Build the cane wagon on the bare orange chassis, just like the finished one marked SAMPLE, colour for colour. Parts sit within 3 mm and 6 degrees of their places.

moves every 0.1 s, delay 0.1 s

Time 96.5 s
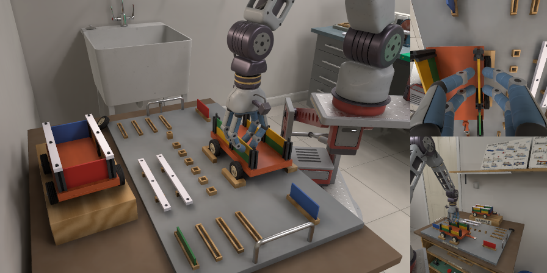C529 R525609435501600498410500457014t518485646i518515646m482515646r482486646e576475472

R497478494
R491473483m500499500
R483477469
R476489455
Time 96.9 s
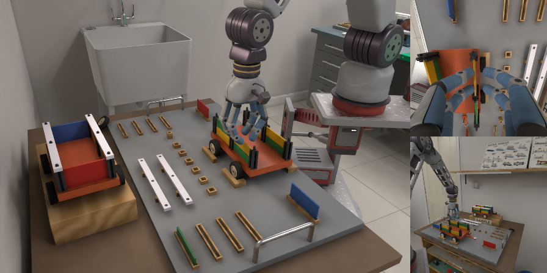C529 R523600430500600498410500457015t518485647i518516647m482515647r482484647e579473473

R471503446
R470512443
R470517444500500501500
R471521445
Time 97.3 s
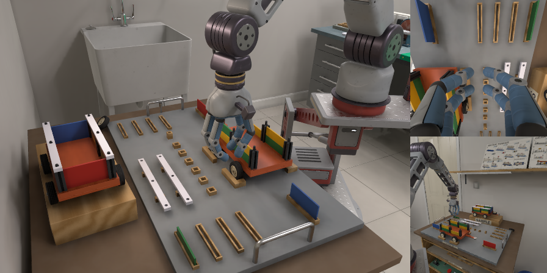C529 R512601409501600499410500457015t518485647i518516647m482515647r482484647e571482462

R471523446
R471525447
R472526448
R474528449
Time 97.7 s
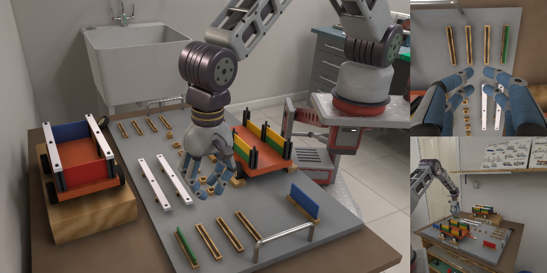C529 R501611387500600499410500457015t518485647i518516647m482515647r482484647e562500447

R477525456500500501500
R482522466
R488514479
R495507490
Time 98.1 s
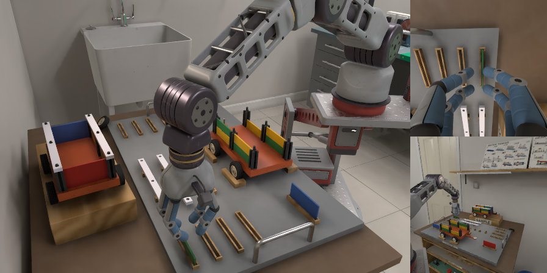C529 R493620371500600500410500457015t518485647i518516647m482515647r482484647e555522435

hold
R500500500
hold
R500501500
R500507500
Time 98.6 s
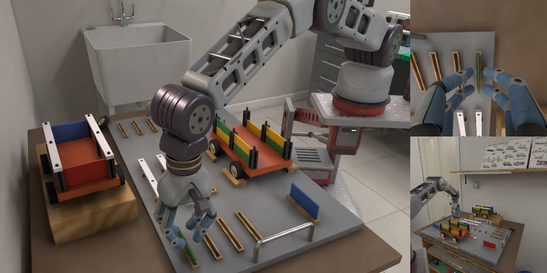C529 R492621369500600499410499457015t518485647i518516647m482515647r482484647e554526434

R500514500t500501500i500499500m500499500r500502500
R500517500t500505500i500495500m500495500r500505500
R500513500r500505500
R500508500t500505500i500495500m500495500r500505500
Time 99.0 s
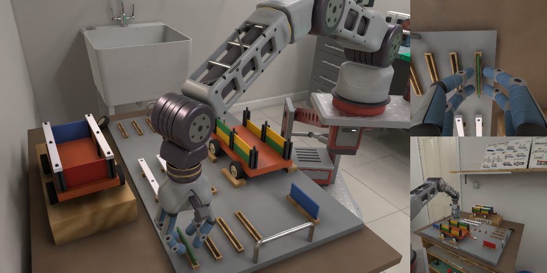C529 R492626369500600499410499457013t518486647i518515647m482514647r482485647e554529433

Rt500505500i500495500m500495500r500505500
Rt500505500i500495500m500495500r500505500
Rt500505500i500495500m500495500r500506500
Rt500504498i500494497m500494497r500506497
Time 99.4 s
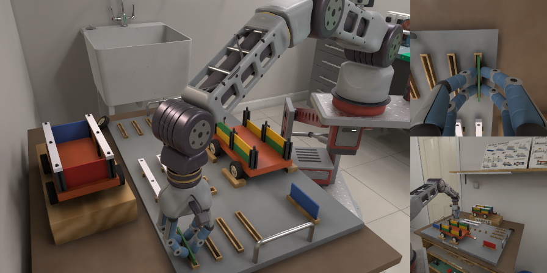C529 R493628369500600499410499457002t518492647i518510647m482509647r482491647e553530433

R501496500t500513492i500480489m500481489r500519489
R501486501t500522487i500469480m500469480r500531480
R504472508t500524485i500466477m500466477r500534477
R510461523
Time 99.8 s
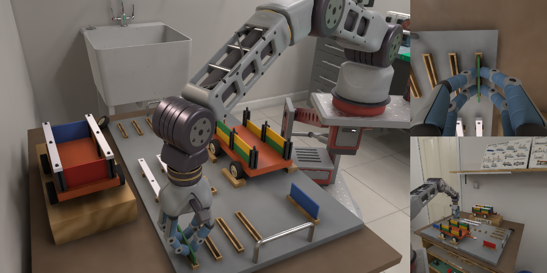C529 R493625369500600499410499457000t518493646i518508646m482507646r482493646e554528434

R517457538501500500500
R523461549m500467478
R526468554502501500500
R528472558
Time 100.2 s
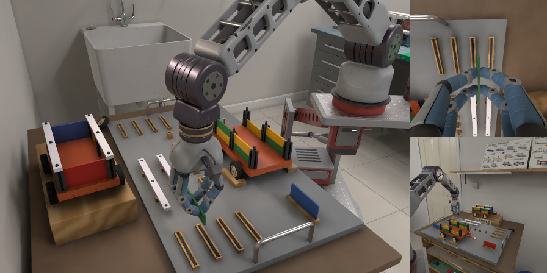C529 R498610383499600500410499457000t518494646i518507646m482507646r482493646e559507443

R528475559502500500500
R528478561503500500500
R529481561
R529483561502500499500
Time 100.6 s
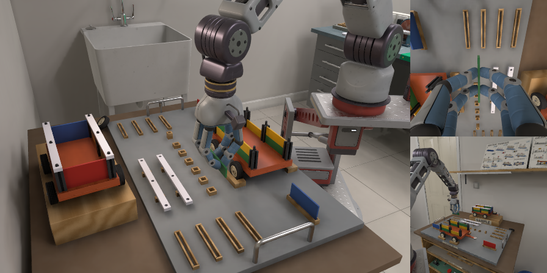C529 R509600406498600502409499458000t518494646i518507646m482507646r482493646e569485458

R529485562502500499500
R529488562
R530491563502500500500
R530493563503500500500
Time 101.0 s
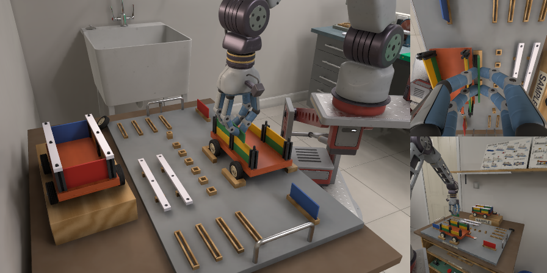C529 R521594432499600503409500458000t518494646i518507646m482507646r482493646e581472474

R530498562
R529503561502500500500
R525510553502500500500
R518516538
